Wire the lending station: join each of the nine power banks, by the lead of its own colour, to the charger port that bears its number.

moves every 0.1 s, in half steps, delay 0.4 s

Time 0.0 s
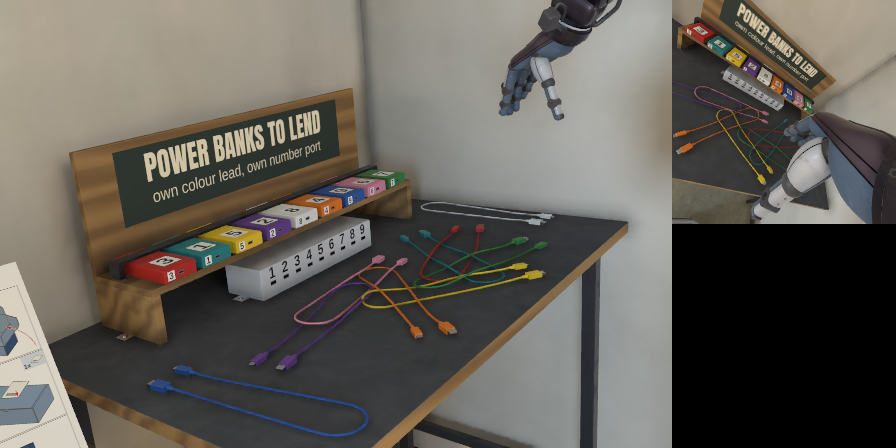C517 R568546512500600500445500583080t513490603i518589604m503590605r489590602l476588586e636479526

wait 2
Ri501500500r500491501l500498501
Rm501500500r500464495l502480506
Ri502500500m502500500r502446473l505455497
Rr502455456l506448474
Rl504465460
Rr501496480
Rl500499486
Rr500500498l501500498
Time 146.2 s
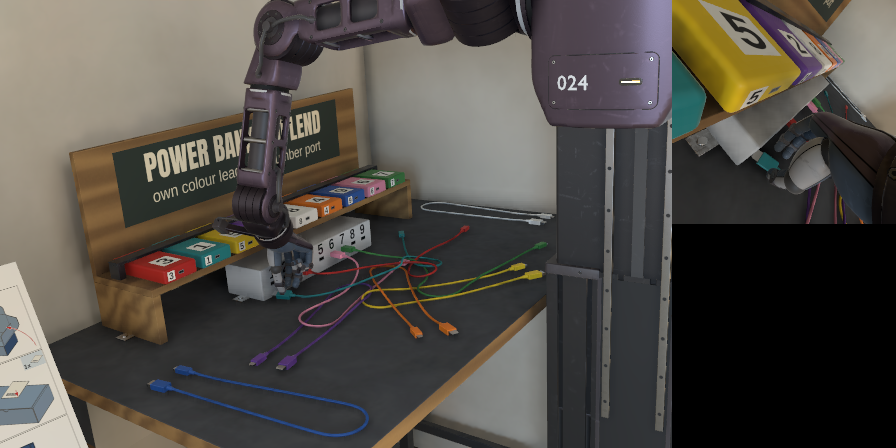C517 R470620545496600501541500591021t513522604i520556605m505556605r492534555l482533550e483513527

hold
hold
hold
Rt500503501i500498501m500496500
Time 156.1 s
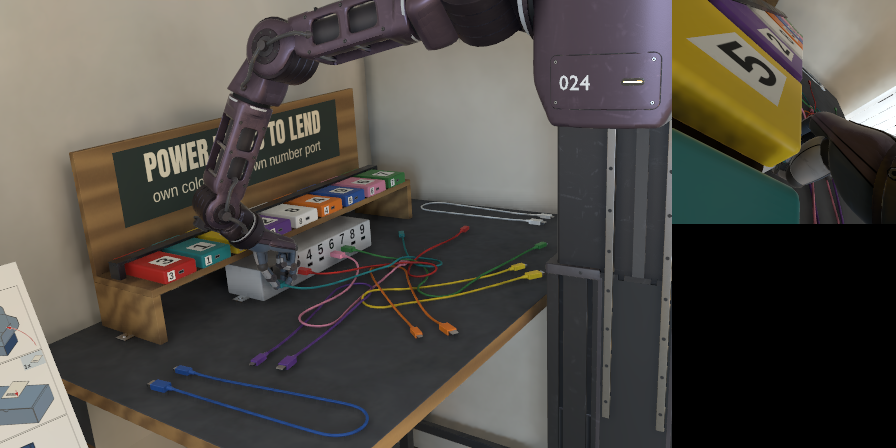C517 R467617546506600506574491566008t511531604i520552607m505550606r491536547l481535543e481518523

Rt501507498i498497499m501497499
Rt500499500i499502500m499502500
Rt500498500i499504500m500504500
Rt500496500i499505500m500506500
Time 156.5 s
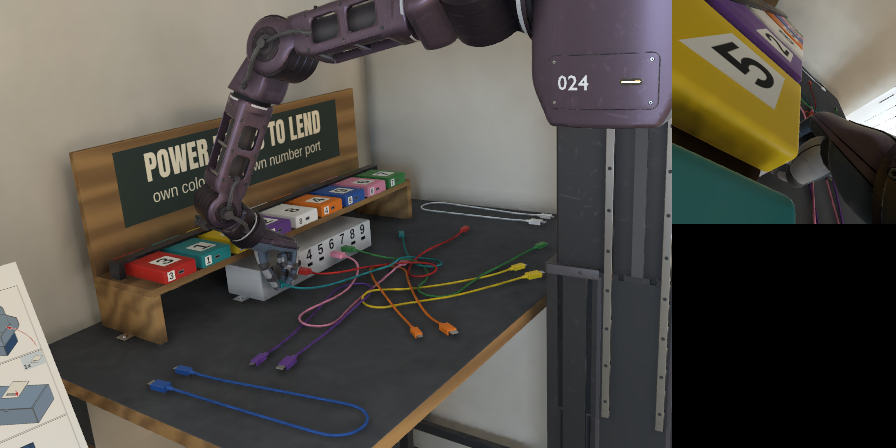C517 R467617546506600506574492566008t512529605i521551606m505549606r491536547l481535543e481518523

R502498500t501493499i499507499m501508499r500499503l500499503
Rt502493499i500504499m501507499
Rt501497499i501501499m501503499r500498506l500499503
Rm501500500r500499503
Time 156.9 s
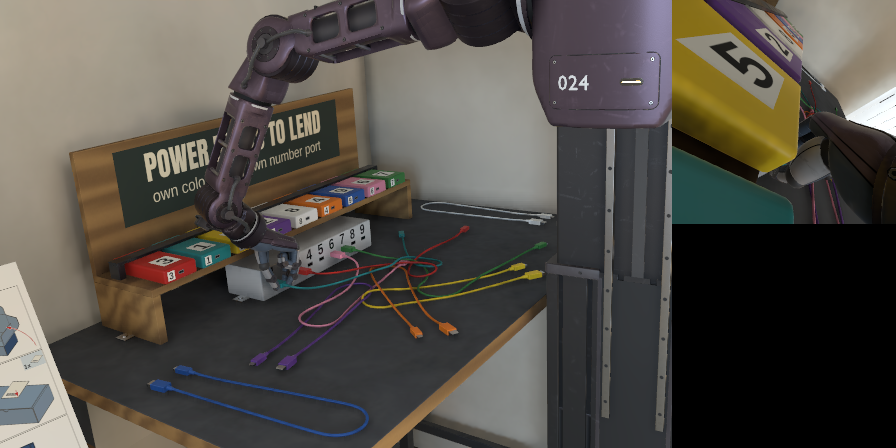C517 R467617546506600506574492566013t511527605i520553606m504551606r491536547l481535543e481518523

Rt500501500m500498500l501498503
R504498497t500501501i500499500r500500502
Rr500499502
Rr500500502l500500502
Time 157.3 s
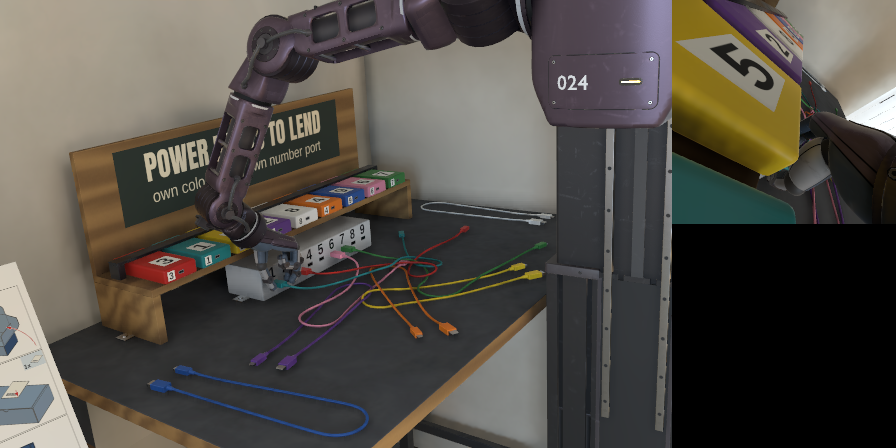C517 R467617546506600506574492566025t513521604i520558605m505558605r492534551l481534546e481517523

R503496495r500500502
R505492495
R507486493
R511480492
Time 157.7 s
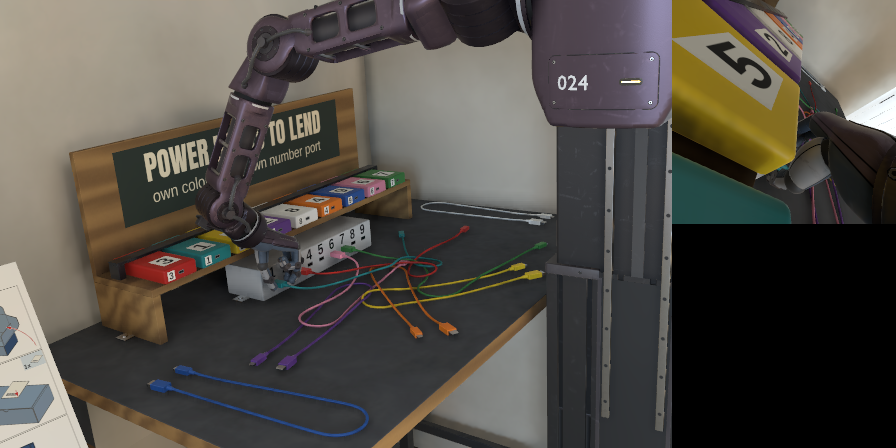C517 R468617546506600506574492566022t513522605i520557605m505557605r492533554l482532549e481517523

R524476482498500502500
R538472472495500505500
R553468462493500505500
R558466457493500507500
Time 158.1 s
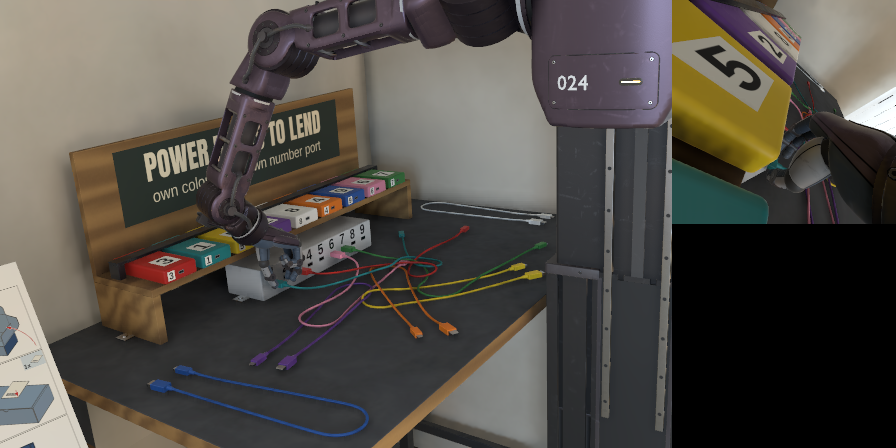C517 R469614545506600506574491566022t513522605i520557605m505557605r492534555l482533550e482515525

R549472464495500505500
R533482477496500503500
R514492488
R505496495498500500500
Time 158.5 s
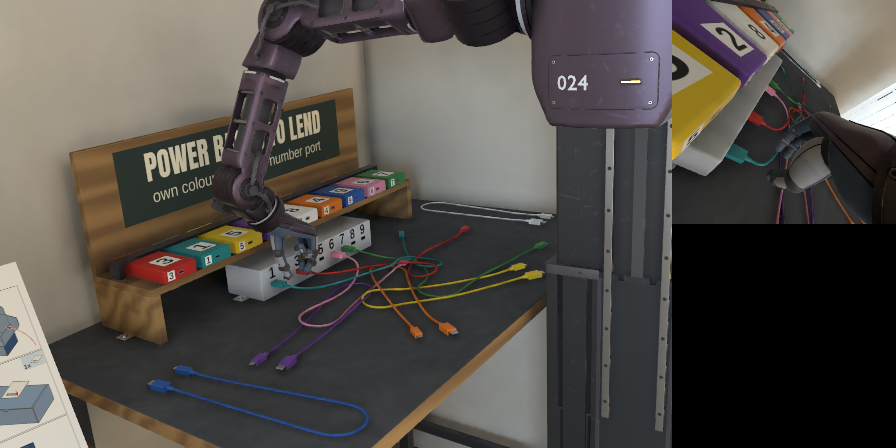C517 R478608538501600502574498567022t513522605i520557605m505557605r492534555l482533550e487506533

R502498498
hold
hold
R502490498e500494500
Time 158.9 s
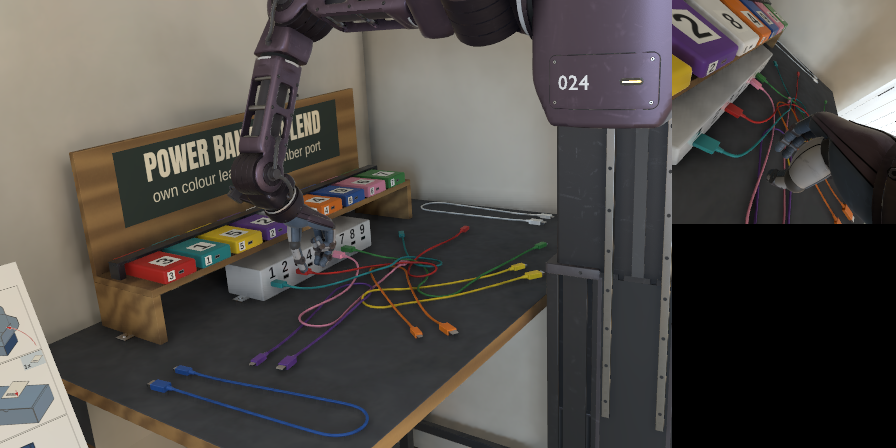C517 R482606535500600500574500567022t513522605i520557605m505557605r492534555l482533550e489503536

R500474498e500478500
R500458498e502462502
R502452498e503460504
R502454498e502458502
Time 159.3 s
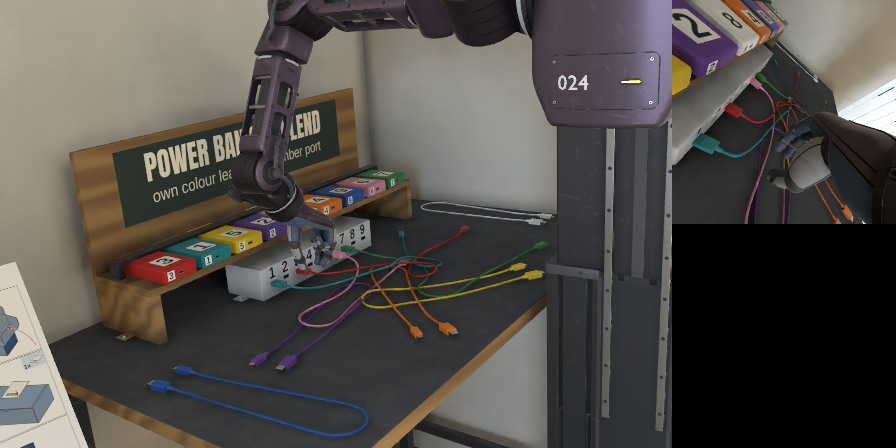C517 R483605535500600500574500567022t513522605i520557605m505557605r492534555l482533550e490502536

R502462498e498464498
R502464498e498466498
R502472498e493470493
R502486498
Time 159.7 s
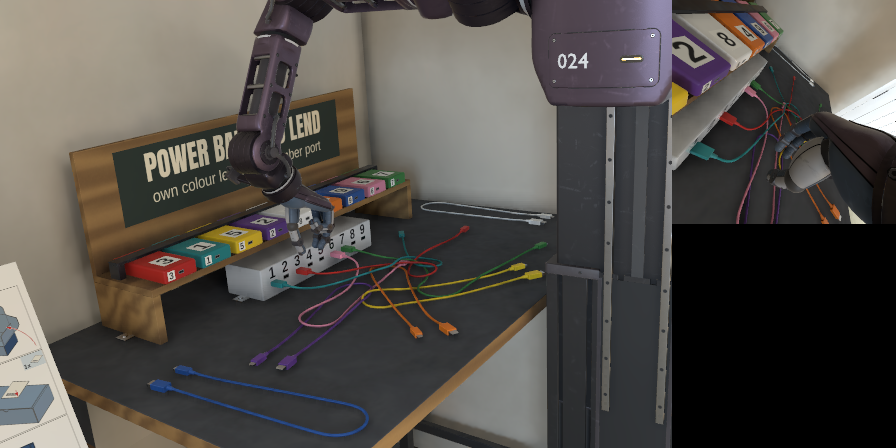C517 R482596535500600500574500567022t513522605i520557605m505557605r492534555l482533550e490493537

hold
hold
hold
hold
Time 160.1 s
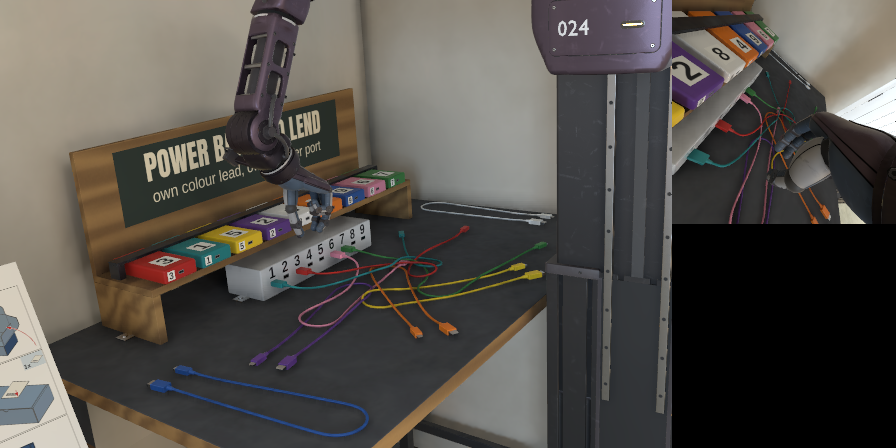C517 R483590535500600500574500567022t513522605i520557605m505557605r492534555l482533550e489487536

B499501500
B496509500
B491522500
B485536500
B480545500
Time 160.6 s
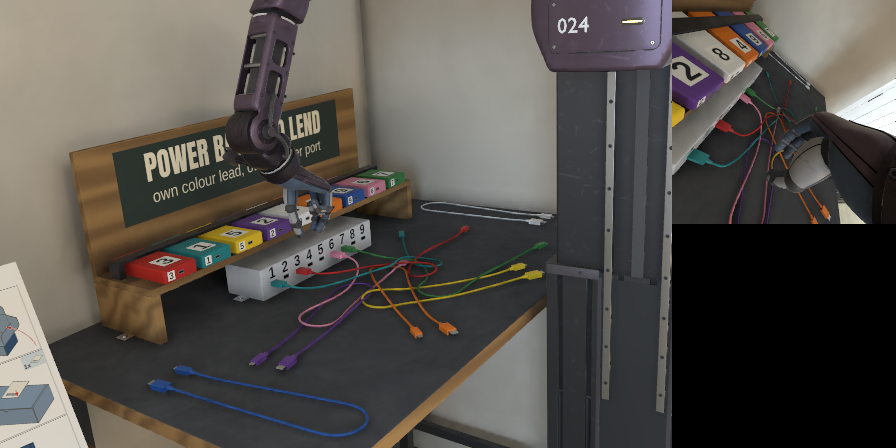C517 R483590535500600500574500567022t513522605i520557605m505557605r492534555l482533550e490488536

B478551500
B478550499
B482542499
B487531500
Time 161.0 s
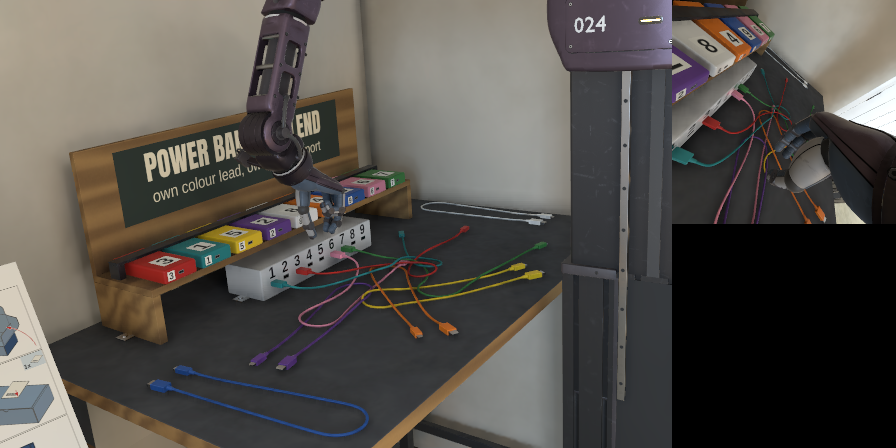C517 R493591532500600500574500567022t513522605i520557605m505556605r492534555l482533550e504487533

B493517500
hold
hold
hold
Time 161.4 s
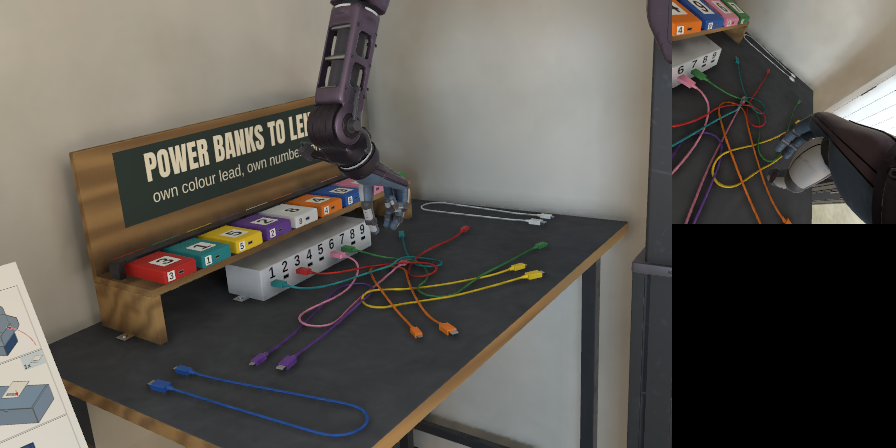C517 R517590528499600500574501567022t513522605i520557605m505557605r492534555l482533550e524488528

hold
hold
hold
hold
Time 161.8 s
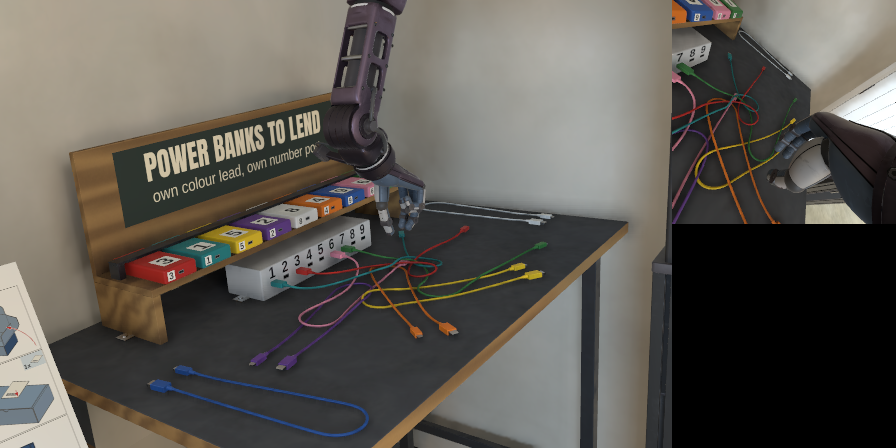C517 R518591527500600500574500567022t513522605i520557605m505556605r492534555l482533550e525488528

hold
R499500496500508500500
R503500493500514500500
R505502493500522500500
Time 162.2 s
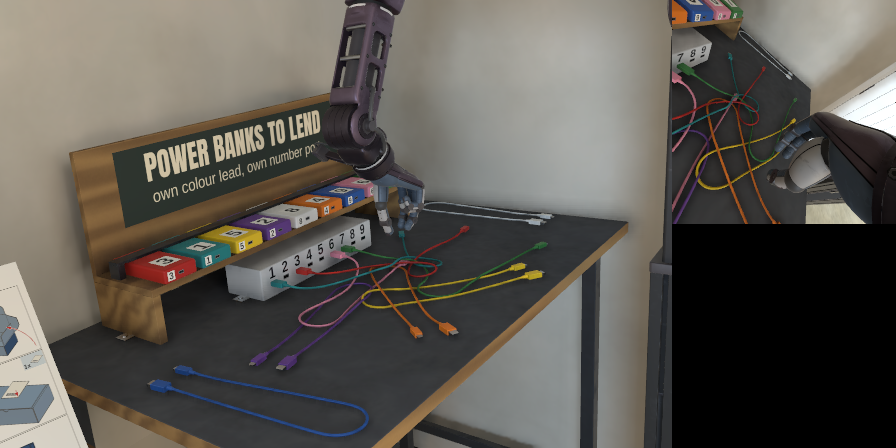C517 R519590527500600500574500567022t513522605i520557605m505556605r492534555l482533550e525487528

R507504491500526500500
R505504491500532500500
R505504491500536500500
R504504489500538500500
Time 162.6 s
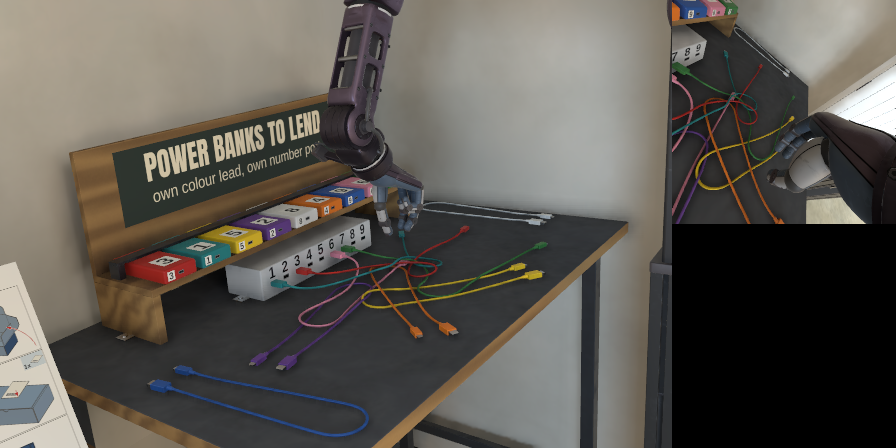C517 R519590527500600500579500562022t513522605i520557605m505556605r492534555l482533550e525488528

R506504489500538500500
R506504489500536500500
R506506489500536500500
R506506489500536500500
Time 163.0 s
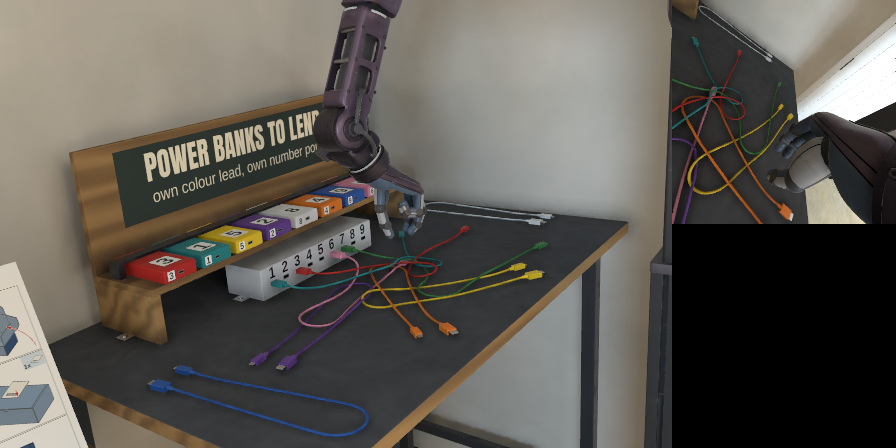C517 R519592525500600500591500541022t513522605i520557605m505556605r492534555l482533550e525489527

R507504491500538500500
R507504491500538500500
R507504491500536500500
R504504489500536500500
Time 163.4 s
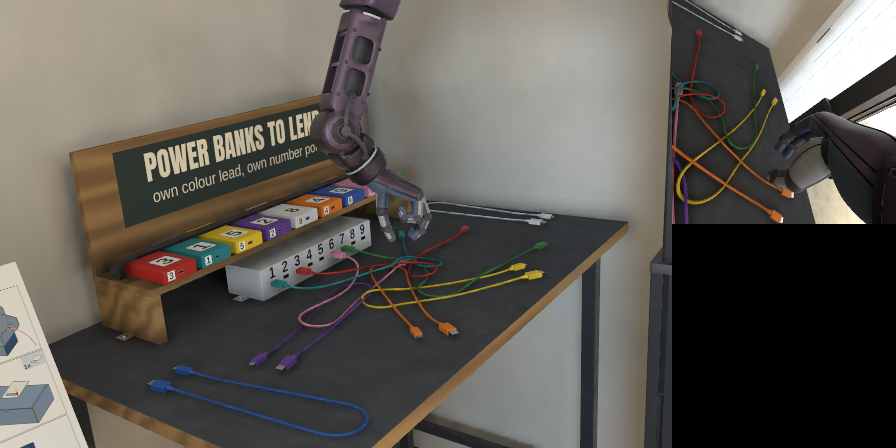C517 R520593523500600500599500514022t513522605i520557605m505556605r492534555l482533550e524490527

R504504489500538500500
R506504489500538500500
R507504491500536500500
R506504489500536500500
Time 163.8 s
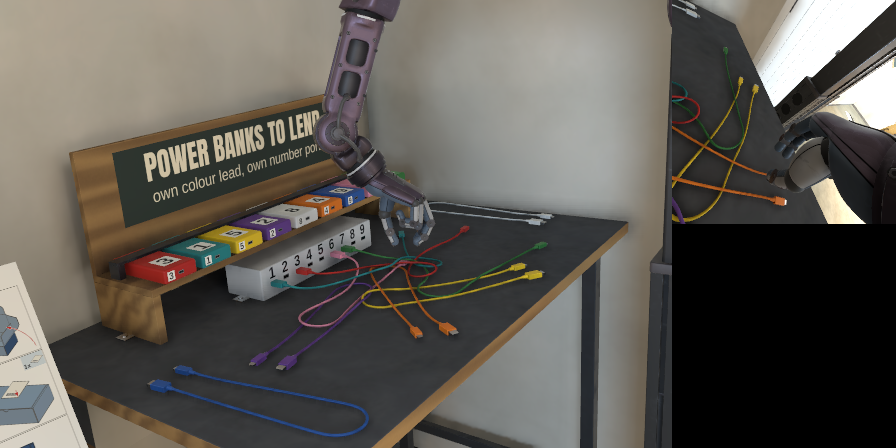C517 R521594521500600500599500487022t513522605i520557605m505556605r492534555l482533550e524490527

R506504489500536500500
R506504489500536500500
R507504491500538500500e495500495
R506504489500538500500
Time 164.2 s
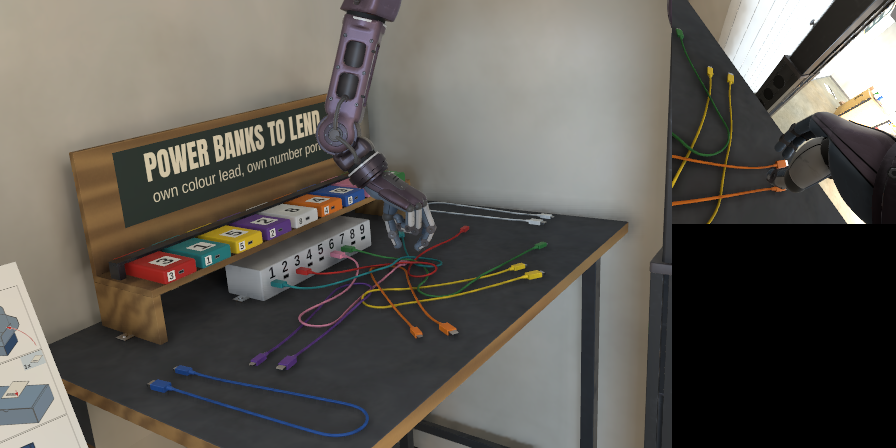C517 R522595520500600500592500460022t513522605i520557605m505556605r492534555l482533550e524490527

R506504489500536500500
R506506489500536500500
R506504489500538500500
R504504489500536500500
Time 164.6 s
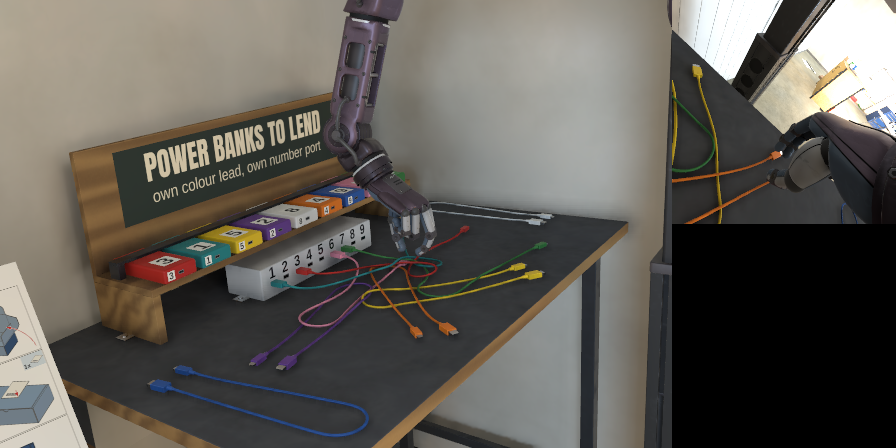C517 R524596518500600500577500436022t513522605i520557605m505556605r492534555l482533550e524490526

R504504489500536500500
R506504487498536500500
R506504489498538500500
R506504489500538500500
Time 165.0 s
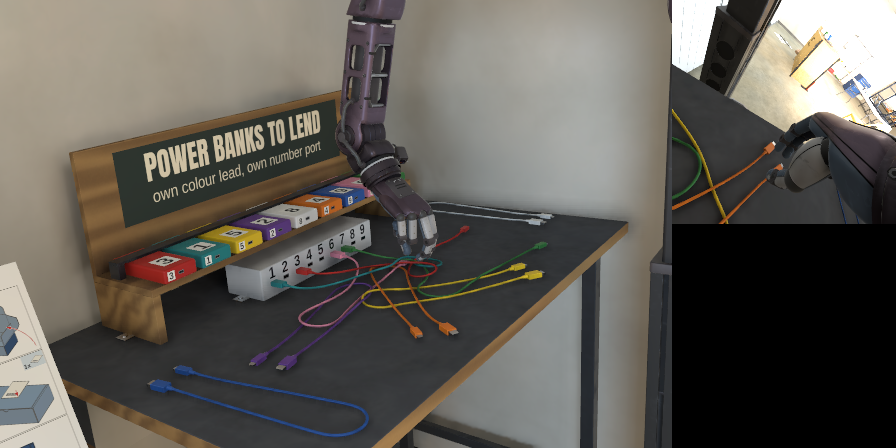C517 R525598516500600500557500418022t513522605i520557605m505556605r492534555l482533550e525490527

R506504489500536500500
R506504489500536500500
R504504489500538500500
R504504489500538500500
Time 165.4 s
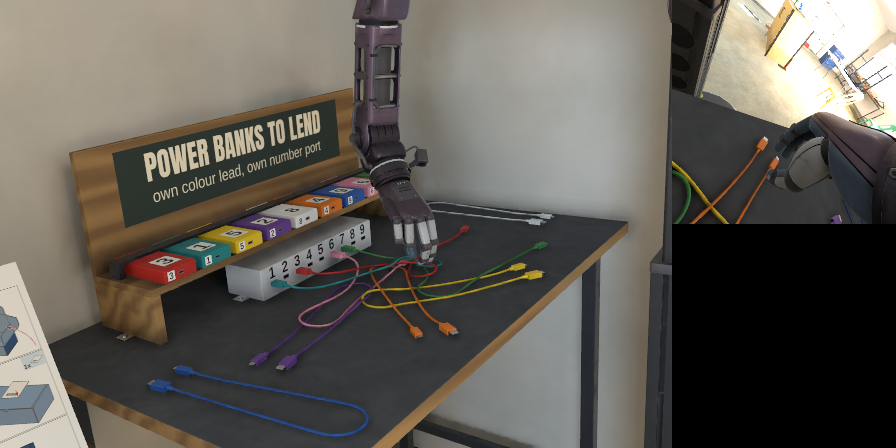C517 R525599514500600500532500405022t513522605i520557605m505556605r492534555l482533550e525491528

R506506489500536500500
R506506489500536500500
R504504489502538500500
R504504489502538500500
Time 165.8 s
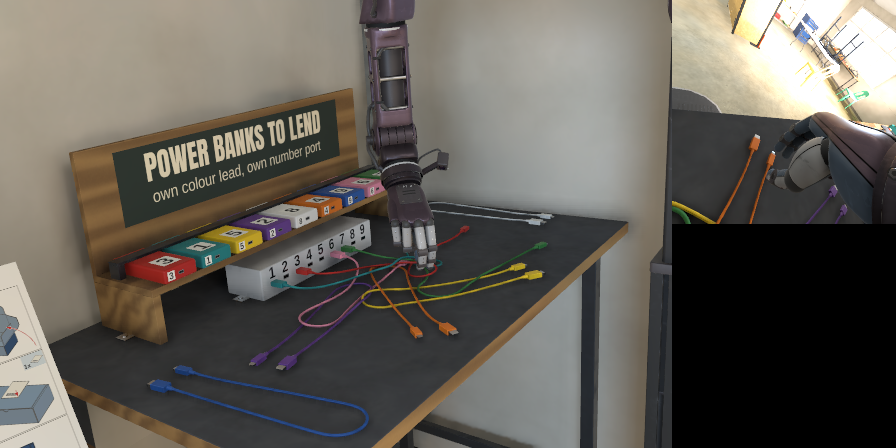C517 R526600512500600499505499400022t513522605i520557605m505556605r492534555l482533550e525491527

R506504489500538502500
R506506489500538502500
R504506489500538500500
R504506489500538500500
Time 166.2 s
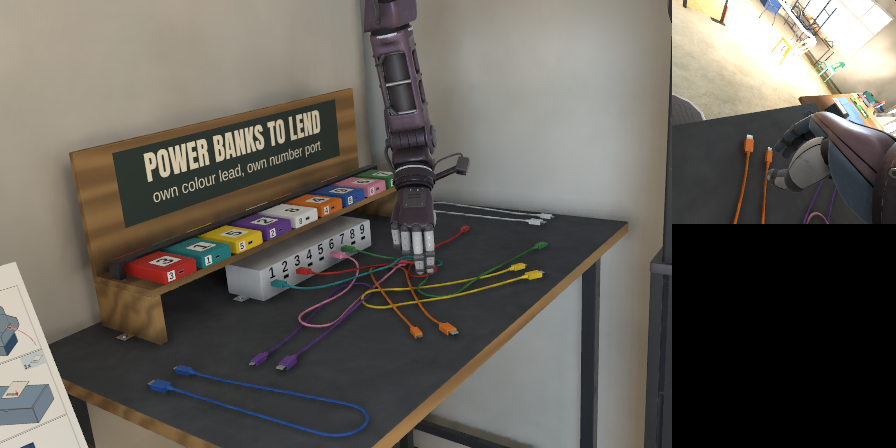C517 R527601510501600500478500402022t513522605i520557605m505556605r492534555l482533550e524493526

R506504489500536500500e497514494
R506504489500536500500e497514496
R505504491500536500500e497514496
R505506491500538500500
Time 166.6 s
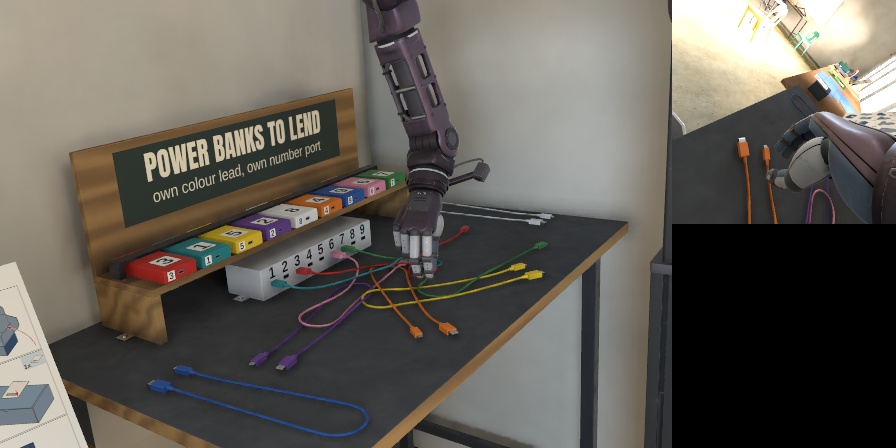C517 R528603509500600500452500412022t513522605i520557605m505556605r492534555l482533550e522496523

R506506489500538500500e496518488
R506506487500536500500e501518494
R506506489500536500500e502516498
R507508491502534500500
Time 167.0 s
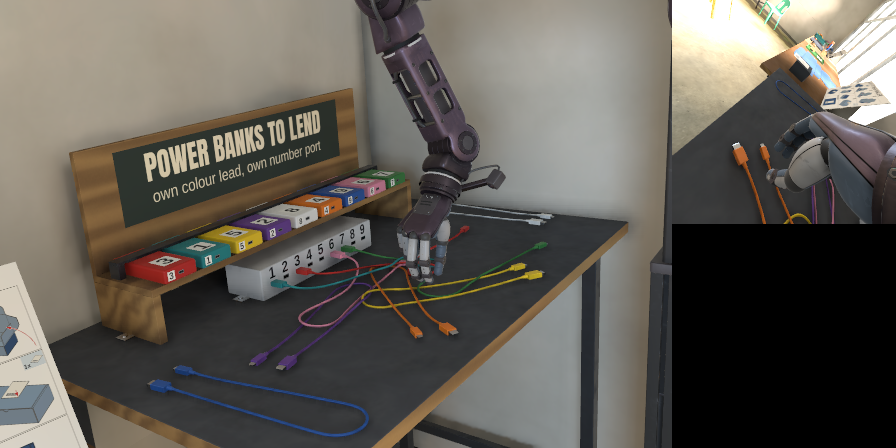C517 R529604507500600500430500428022t513522605i520557605m505556605r492534555l482533550e521499522

R505510491500530500500
R503516493500520502500
R501522494500510500500
R501516496500504500500
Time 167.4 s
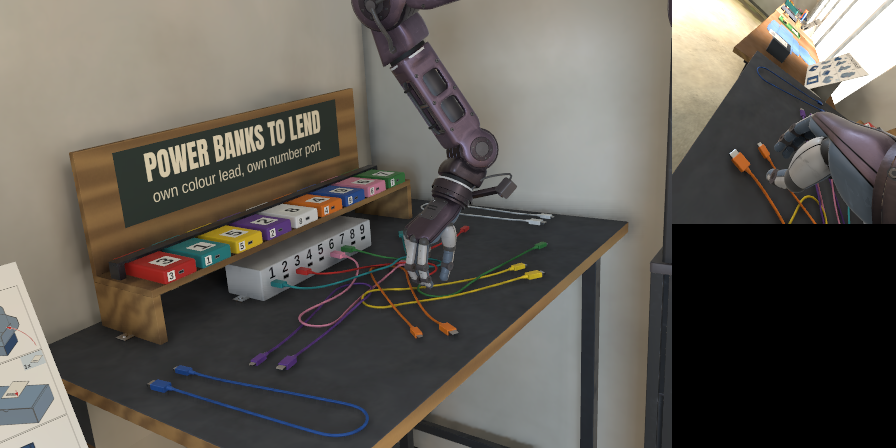C517 R531605505500600500413500450022t513522605i520557605m505556605r492534555l482533550e521503521

hold
hold
hold
R503512491
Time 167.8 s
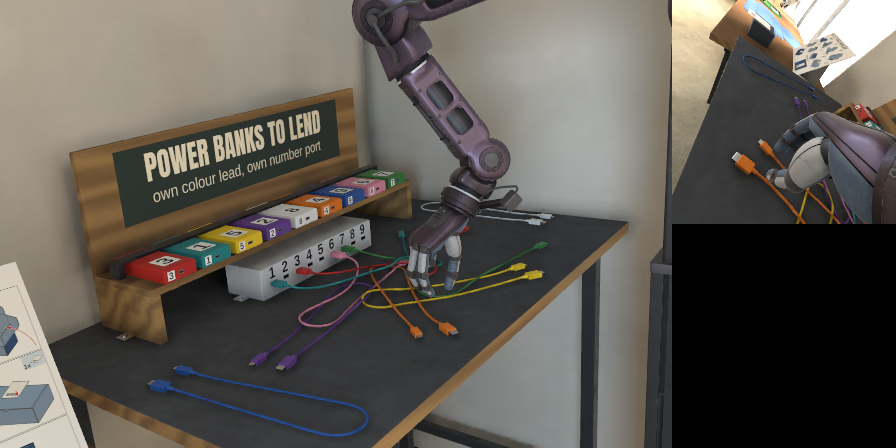C517 R531609504500600499408500462022t513522605i520557605m505556605r492534555l482533550e521508519

R506528485
R509538482502502500500
R509542482e508542489
R506538489e512534496
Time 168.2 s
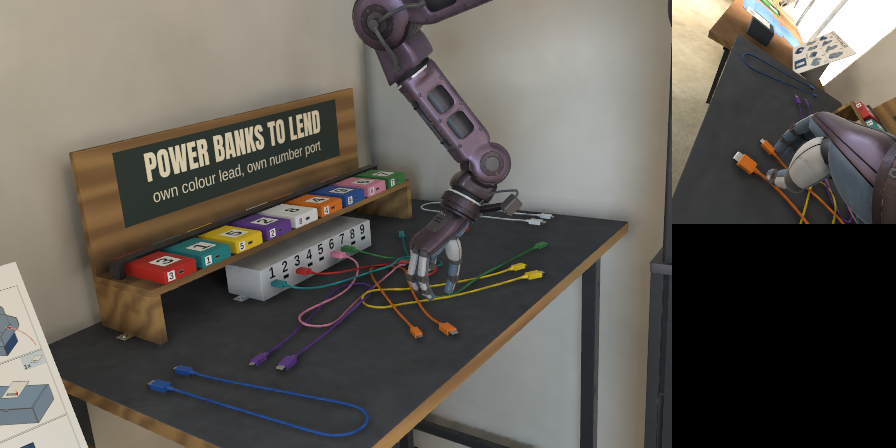C517 R531610504500600499407500462022t513522605i520557605m505556605r492534555l482533550e521509518

R503530495
R502520498
R502514498
hold
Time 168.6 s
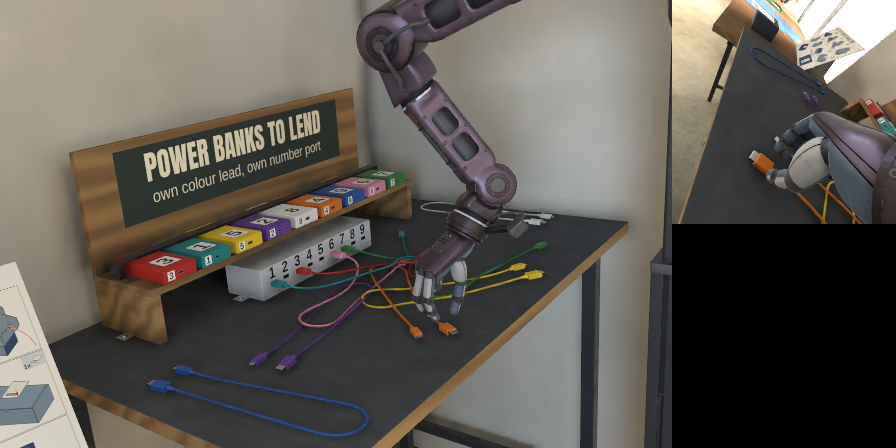C517 R533619501500600500407500463022t513522605i520557605m505556605r492534555l482533550e522517516

R500502498
hold
hold
Rt500506500i500495500m500495500
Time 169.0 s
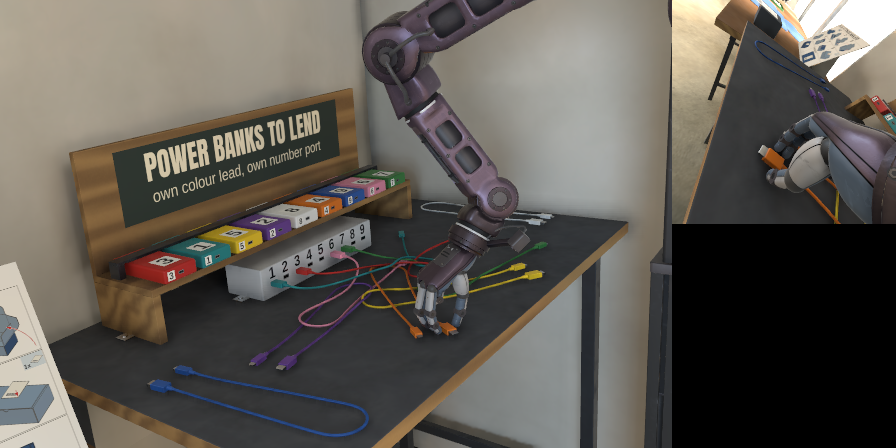C517 R533622501500600500407500463022t512522605i520557605m505556605r492534555l482533550e523520515

hold
Ri500495500m500495500
Rt500507499i500495500m500495500
Rt500507499i500495500m500495500
Rt500504499i500499500m500499500
Rt501513496i499496498m500497498r500500499l501500499
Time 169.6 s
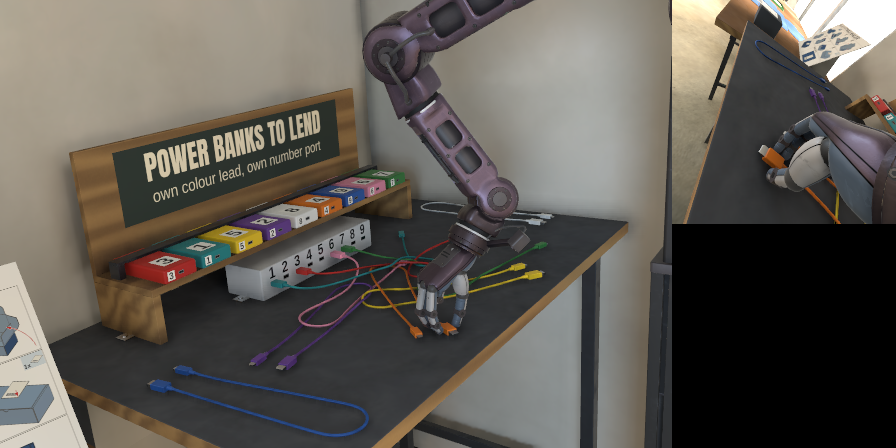C517 R533622501500600500407500463016t513524605i520553605m505552605r492534555l482533550e523520515

Rt502521493i498492497m499493496r500500498l501500498
Rt503525490i498489496m499490495
Ri498489496m499490495r500500497l501500498
Ri498488496m500489495l501500498
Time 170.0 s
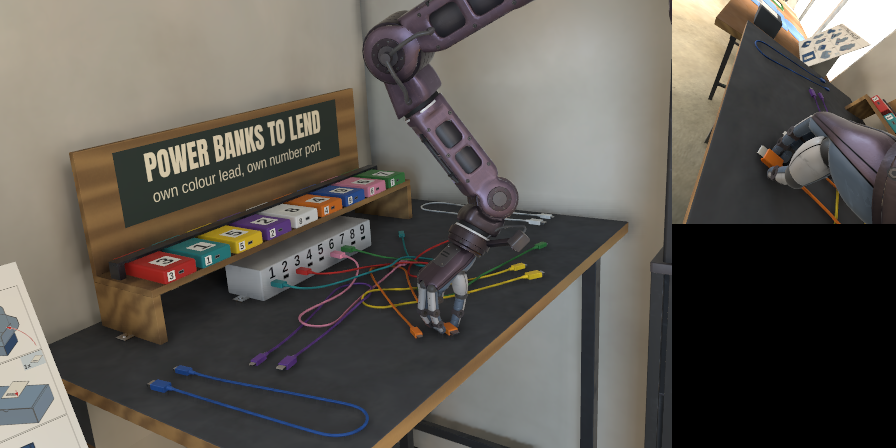C517 R533622501500600500407500463013t513525605i520551606m505550606r492534555l482533550e523520515

Rt502523491r500500498
Rr500500498l500500498
hold
Rr500500498l500500498
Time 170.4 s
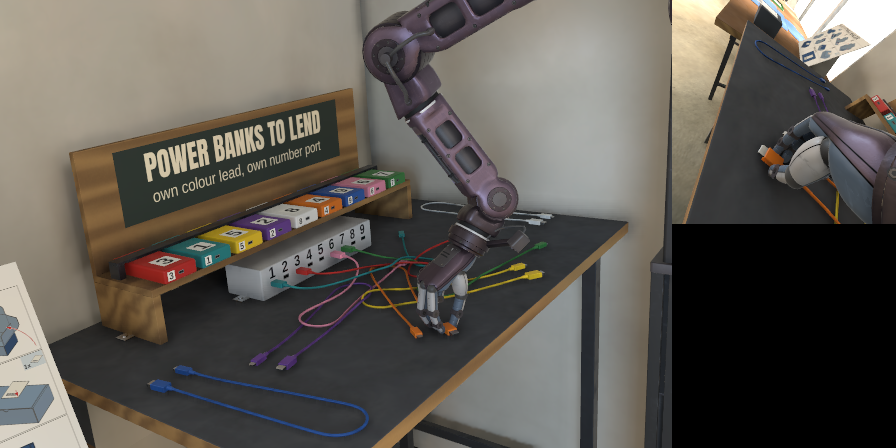C517 R533622501500600500407500463010t513527605i520550605m505550605r492533552l483533547e523520515

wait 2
R501492496r500501498l500501499
R501482496
R500466498
R500454498
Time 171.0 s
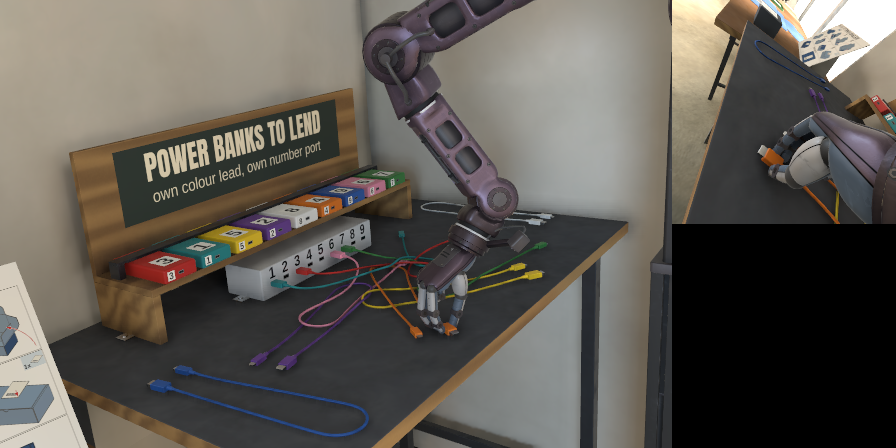C517 R533622501500600500407500463010t513527605i520550606m506550605r492533549l482533545e523520515

R502446498
R502444498t503523491r500501499l500501499
R502454498
R502470498
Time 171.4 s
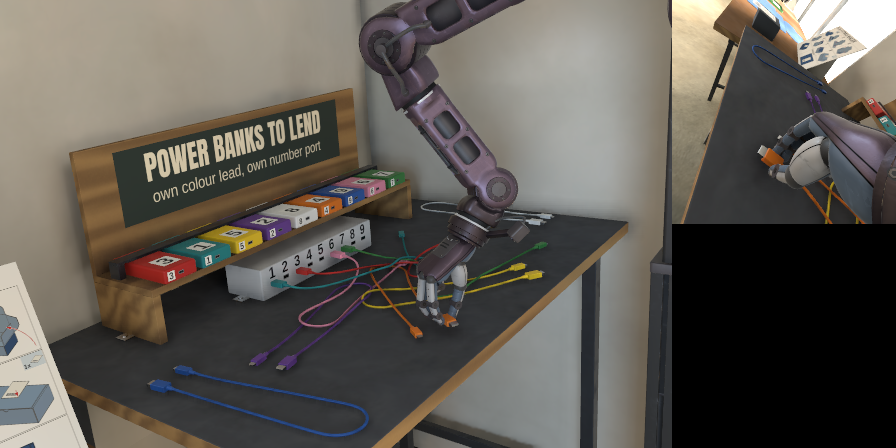C517 R533616501500600500407500463010t512527605i520550606m506551605r492534548l482534544e522515517

R500486498
Ri498488495r499501500
hold
hold
